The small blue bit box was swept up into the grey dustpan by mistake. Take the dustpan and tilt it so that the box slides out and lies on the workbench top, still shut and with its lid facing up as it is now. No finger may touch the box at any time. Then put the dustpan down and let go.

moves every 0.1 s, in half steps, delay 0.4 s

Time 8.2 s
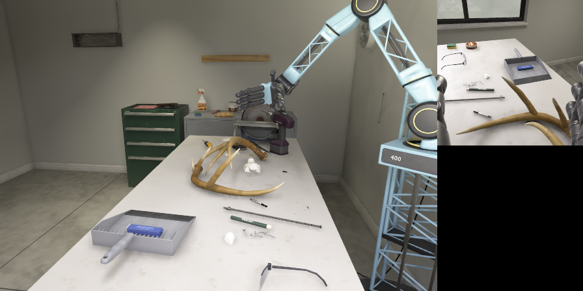C515 R543537551448520417415499552152t500408676i530590678m500590678r470590678e651443564

hold
R493500487502500501500t500503500i500497500m500497500r500497500
R480500468505500503500t500507500i500493500m500493500r500493500
R465500445508500502500t500510500i500490500m500490500r500490500
R454502426512500504500t500510500i500490500m500490500r500490500
R448504416513500504500t500509499i500490499m500490499r500490499
R446506411515502505500t500508499i500490499m500490499r500490499
R445508410516502504500t500507500i500489500m500489500r500489500
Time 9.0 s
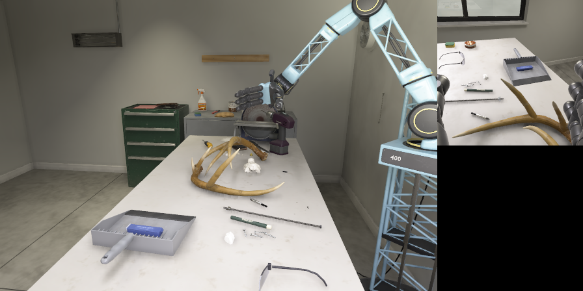C515 R540537547448521417415497552149t500413677i530585679m500585679r470585679e650442563

R445510408516502504500t500506500i500489500m500489500r500489500
R445514408515502505500t500507500i500489500m500489500r500489500
R447514409515502505500t500508500i500489500m500489500r500489500
R447516409515502505500t500508499i500489500m500489500r500489500
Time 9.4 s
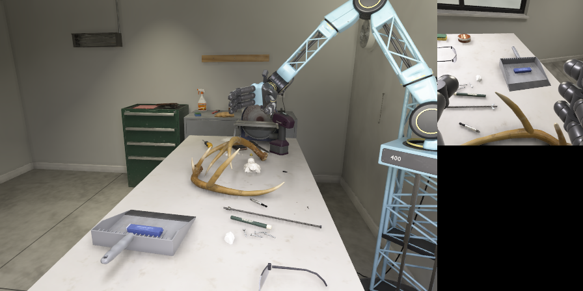C515 R527539526448529420415488551122t500424676i530570678m500570678r470570678e646441553

R447518409515502505500t500509499i500488500m500488500r500488500
R447520409515502505500t500509500i500490500m500490500r500490500
R447520409515502505500t500510500i500495500m500495500r500495500
R446522411515502505500t500511500i500497500m500497500r500497500
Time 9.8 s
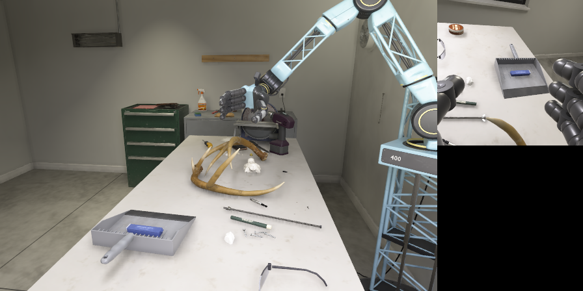C515 R517542508447534423415481550104t500431676i530558678m500558678r470558678e642441548

R446524411515502505500t500511500
R446524411515504505500t500501500i500498500m500498500r500498500
R447526409515504505500t500510499i500492499m500492499r500492499
R449528410515502505500t500502500i500499500m500499500r500499500
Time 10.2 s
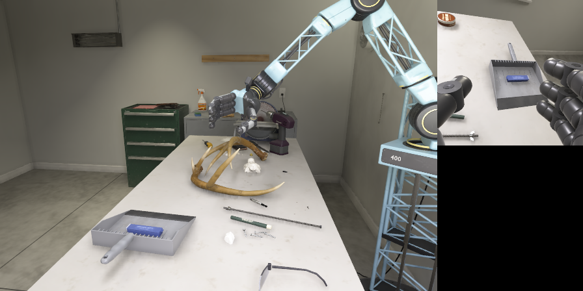C515 R505547488445540427416473547084t500441676i530548678m500548678r470548678e634444541

R448530411515502505500t500505500i500499500m500499500r500499500
R447532413515502505500t500501500i500503500m500503500r500503500
R447532413517502506500i500502500m500502500r500502500
R445534414517502506500
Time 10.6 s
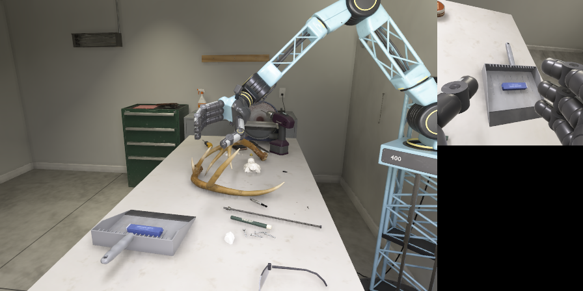C515 R494553468443546432418465544071t500449676i530544678m500544678r470544678e625448533

R444536416517502506500
R444538416519502507500
R445538417521502508500
R443540418521502508500
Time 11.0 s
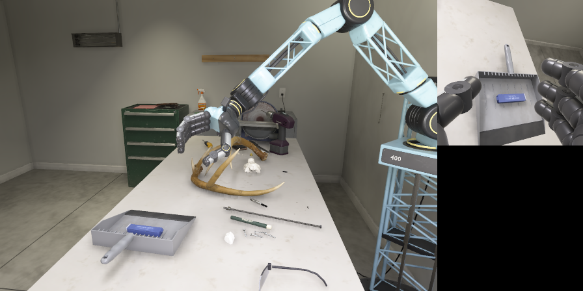C515 R481561447441552438419456539071t500452676i530546678m500546678r470546678e612458520

R441544421521502508500e462560414
R438550427521504508500e464566415
R436552435520504510500e469574411
R445546448514502507500e471572428
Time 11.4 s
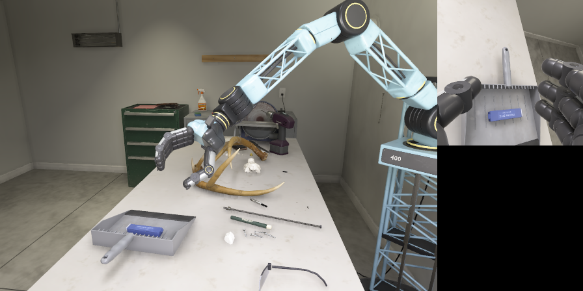C515 R469570429439558446421447532071t500452676i530546678m500546678r470546678e603468503

R457540465e475562456
R471524486e483540480
R487512498e491516496
Re496502503
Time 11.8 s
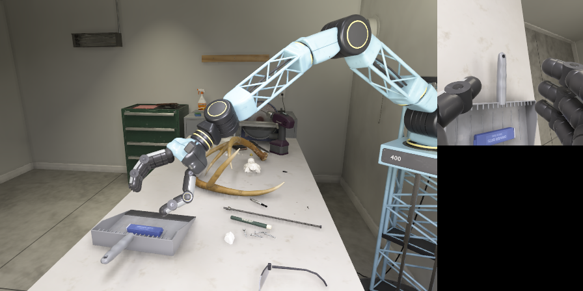C515 R457582415436562455424440525071t500452676i530546678m500546678r470546678e597483484

hold
hold
hold
hold
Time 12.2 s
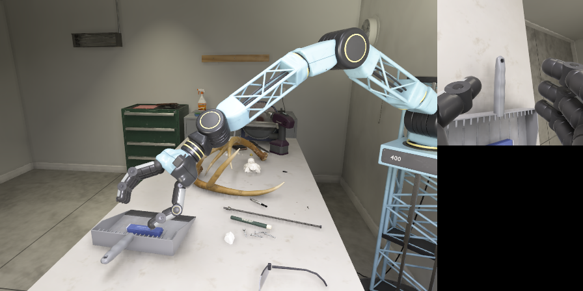C515 R453585413436562455424440525071t500452676i530546678m500546678r470546678e594489481

R499498502
hold
hold
R499502502
R496516500t500504500i500496500m500496500r500496500
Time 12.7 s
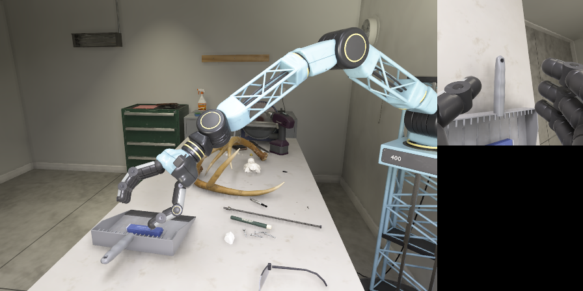C515 R453585413435562455425439525071t500452676i530546678m500546678r470546678e594488482

R490534497t500507500i500493500m500493500r500493500
R481550493t500510500i500490500m500490500r500490500
R473558491t500507500i500494500m500494500r500494500
R467562490501500503500t500507499
R463560488t500501500
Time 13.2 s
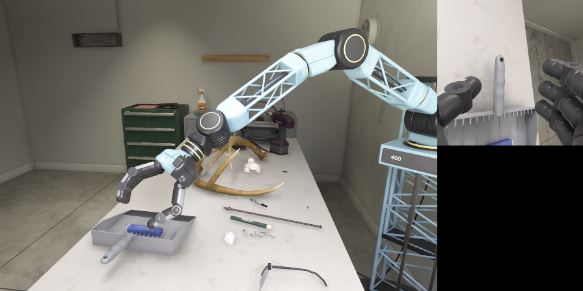C515 R452587413435562455425439525068t500453676i530545678m500545678r470545678e593491482

R460554487t500503500i500496500m500496500r500496500
R460546487t500504500i500495500m500495500r500495500
R467534490t500502500i500499500m500499500r500499500
R477522493t500513497i500494499m500494499r500494499
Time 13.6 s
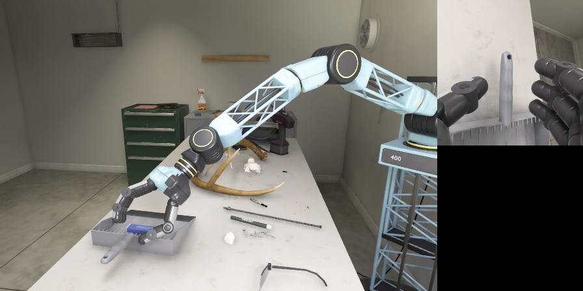C515 R446600411435562456425439525053t500461675i530537678m500537678r470537678e587506479

R488510496t500501500i500499500m500499500r500499500
Rt500504500i500497500m500497500r500497500
Rt500496502i500501501m500501501r500501501
Rt500497501
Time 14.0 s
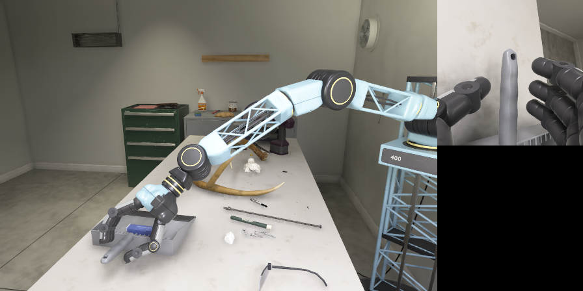C515 R439609409435562456425439524047t500464675i530534678m500534678r470534678e585519474

hold
hold
R501498498
hold
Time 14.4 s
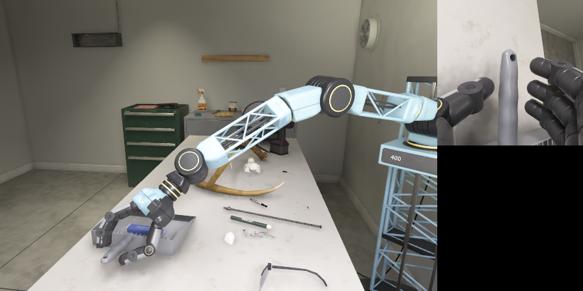C515 R438610409435562456425439525041t500468675i530532678m500532678r470532678e584522474

R503500499
hold
hold
hold
Rt500503500i500496500m500496500r500496500
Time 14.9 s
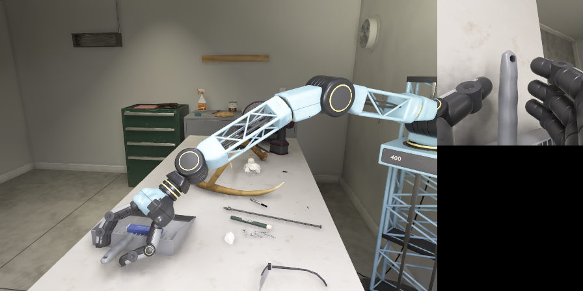C515 R438610408435562456425438525044t500465676i530533678m500533678r470533678e584522474

R500500500t500507500i500492500m500492500r500492500
Rt500510500i500489500m500489500r500489500
Rt500512500i500489500m500489500r500489500
Rt500512500i500488500m500488500r500488500
Rt500504499i500498499m500497499r500498499
Rt500513494i500496497m500491496r500496497
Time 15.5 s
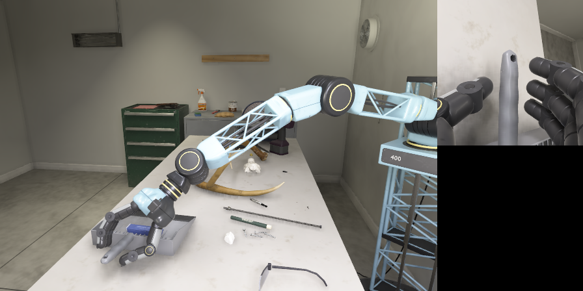C515 R438610408435562456425438525039t500468676i530530678m500530678r470530678e584522474

Rt500523489i500493495m500485493r500493495
Rt500525488i500490496m500483493r500490496
Rt500524489i500490497m500478492r500489496
Rm500476492r500488496
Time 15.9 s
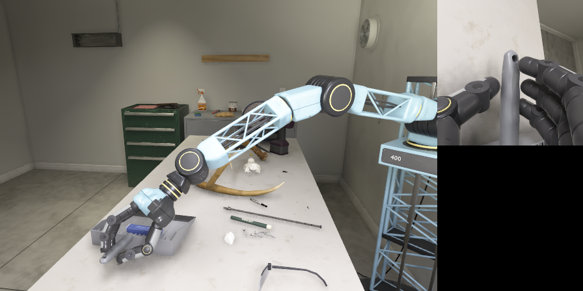C515 R438610408435562456425439525026t500475677i530518678m500524680r470518678e584522474

Rt500521491m500476491
hold
R502494505499500502500i500493498
R504484518495500502500
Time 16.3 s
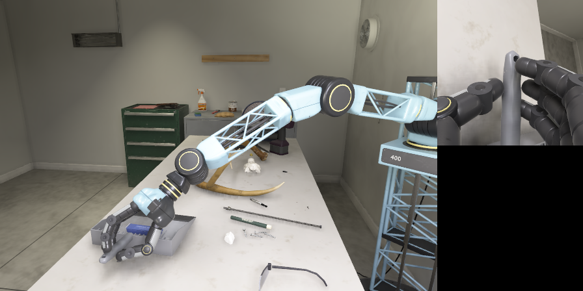C515 R438610408435562455425439525021t500480674i530514675m500525679r470516676e584522474

R510470534489500504500e491454563
R513458547484500505500i500497499e488446590
R513452549482498504500e488452608
R512450548480498504500e488466617
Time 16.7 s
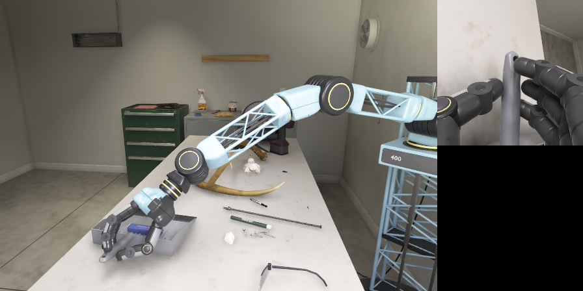C515 R438609410435560454425439526020t500481674i530511675m500524679r470515676e583519478

R513448542479498505500e488480617
R511446532477498506500e495490605
R507444526475498505500e497498590
R507444521475498505500t500519492m500476490e499500578
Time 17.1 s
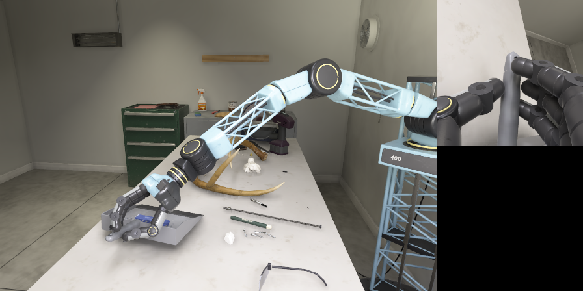C515 R440601419433553448427441533020t500481673i530510674m500524679r470515676e582511493

R506442519474498507500e502498564
R504448513474498507500
R500470496
R497492483
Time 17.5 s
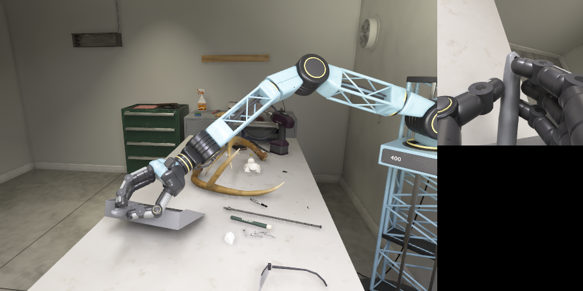C515 R442589425431540440429445544020t500481673i530509674m500524679r470515676e580508516

R496500482499500502500
R497500492i500501500
Rt500521492i500496499m500475491r500490496
hold
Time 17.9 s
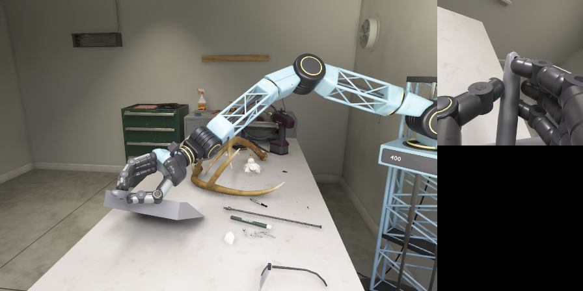C515 R442580426431529434430449551019t500481674i530509674m500524679r470514676e580508524

hold
hold
R496508489504500500500
R493520479511500496500i500499500m500474490r500489496
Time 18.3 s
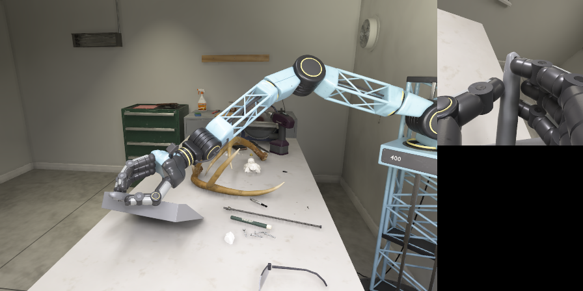C515 R442580425430529434431449551019t500481674i530508674m500524679r470514676e580509523

R488532470516502495500e497502438
R487538469519502494500e502496411
R487540469521502495500
R485542472521502495500
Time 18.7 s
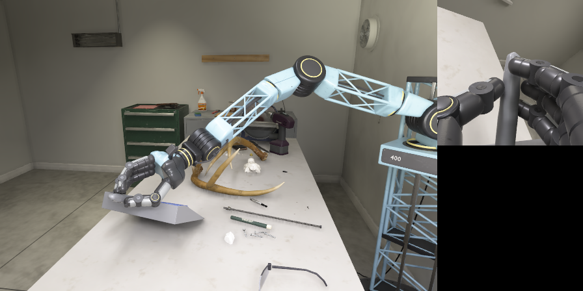C515 R441582423431531434430448550019t500481675i530506674m500524679r470514676e580510522

R486544475521502493500
R488546474521502493500e512524396
R490548475523502494500i500499499r500491496e509538411
R490550484523502494500e510544422
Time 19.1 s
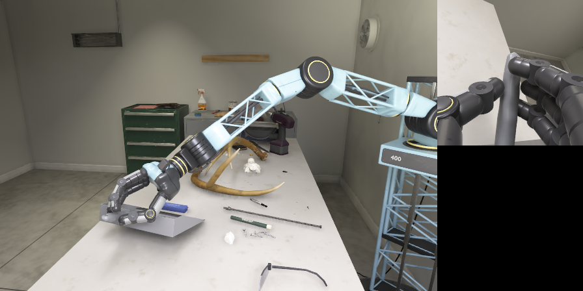C515 R438593416433544440427445541019t500481675i530506674m500524679r470513676e580511501

R494544486521502495500
R498532490515502496500
R498520495510502498500
R498508499
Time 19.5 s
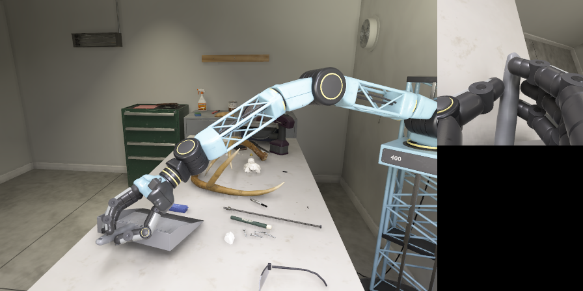C515 R436604412436557448424444532019t500481675i530505673m500524679r470513676e582519481

hold
hold
hold
R500500500t500515494m500481493r500493497
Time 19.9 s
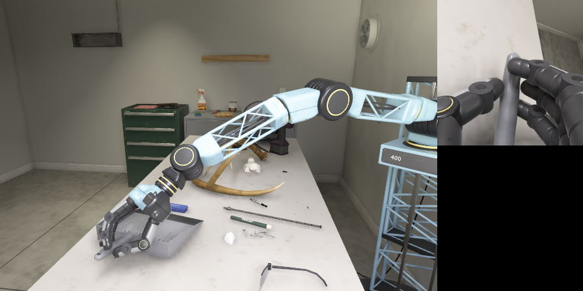C515 R436609410437562453422444528019t500481675i530505673m500524679r470513676e583525474

Rt500504498m500494498r500498499
Rt500499500m500501500r500501500
Ri500501500
R500500500501500498500i500502500m500501500r500501500
Rt500499500m500501500
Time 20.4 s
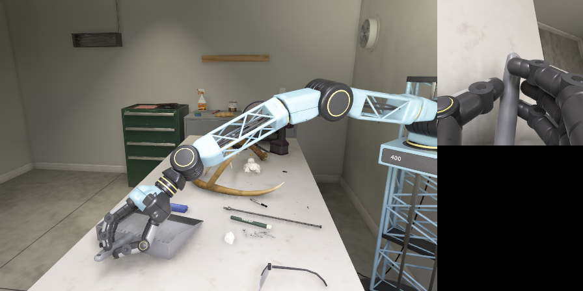C515 R436609410437562453423443528020t500480675i530505673m500524679r470514676e584525474

Rt500497500i500504501m500503500r500503500
Rt500492500i500513502m500506499r500510500
Rt500487500i500520504m500508499r500515501
Rt500488501i500521504m500507499r500514501
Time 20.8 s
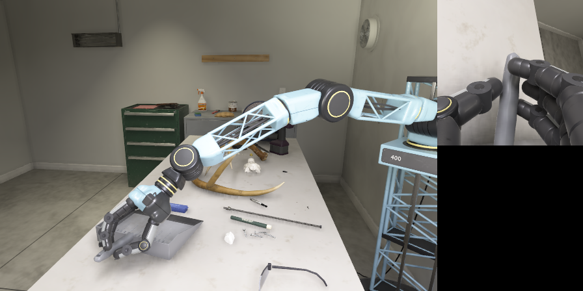C515 R436609410438563453422444528023t500479675i530506673m500525679r470516677e584525473

R502498501t500493501i500515503m500504500
Rm500501500
R502496501t500499500i500504501m500499500
R509488504
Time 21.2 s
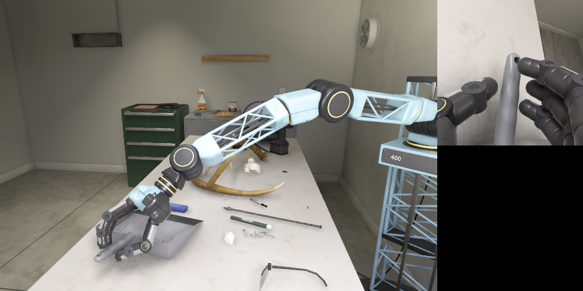C515 R436609410438563453422444528038t500470675i530520676m500532678r470526677e584525473

R521476508
R533456514i500501500
R540442518
R543428517
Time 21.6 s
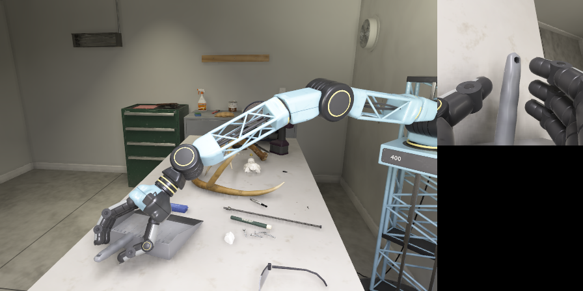C515 R436609410438563453422444528045t500465676i530532678m500534678r470532678e584525473

R539424515
R532424512
R525430508
R515444505
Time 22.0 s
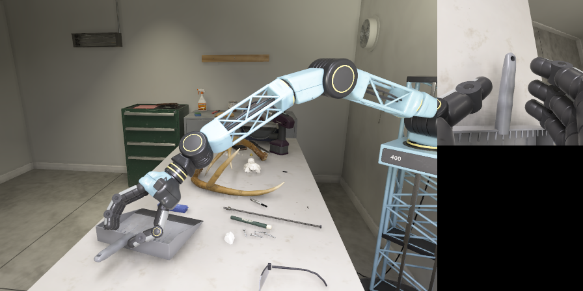C515 R444597413437562453423443529045t500465676i530533678m500533678r470532678e588503479

R509462504
R504484502
R500494500500500500500
hold
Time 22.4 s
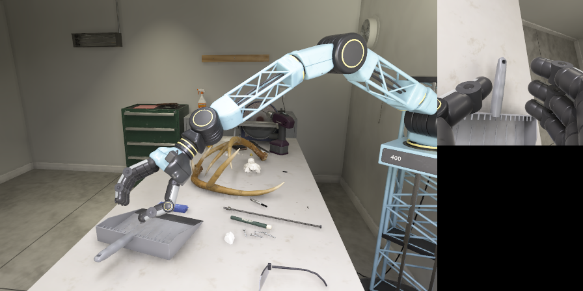C515 R450582415437562453423443528045t500465676i530533678m500533678r470532678e594490481

hold
hold
hold
hold
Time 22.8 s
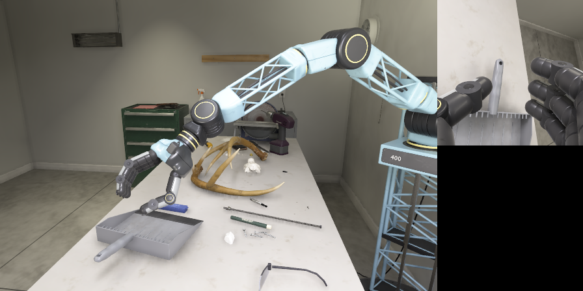C515 R450579415438563453422444528045t500465676i530533678m500533678r470532678e595488480

hold
hold
hold
hold
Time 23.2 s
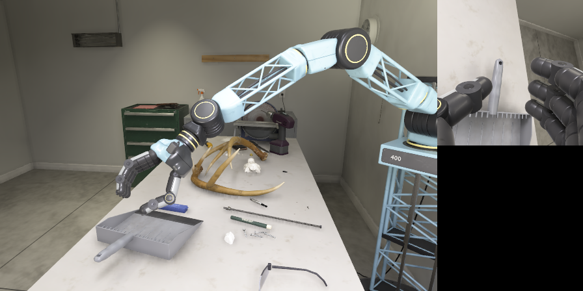C515 R450579416438563453422444528045t500465676i530533678m500533678r470532678e595488480

hold
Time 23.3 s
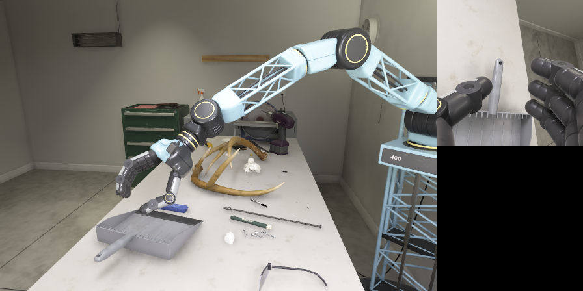C515 R450579416438563453422444528045t500465676i530533678m500533678r470532678e595488480

hold
hold
hold
hold
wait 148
done
